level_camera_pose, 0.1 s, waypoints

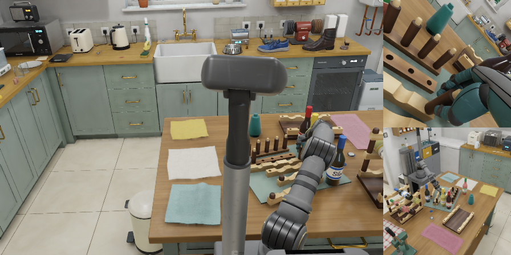R 466 830 1159, -2 100 2, -2 -2 100, 12, tips 12 27 104, 22 51 105, 6 53 105. Base. Camera 908, -2 51 86, 100 4 0
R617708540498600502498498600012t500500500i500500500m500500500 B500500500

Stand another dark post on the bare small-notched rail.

R616710539497600501497499600001t504527487i496485494m499486494 B501500500
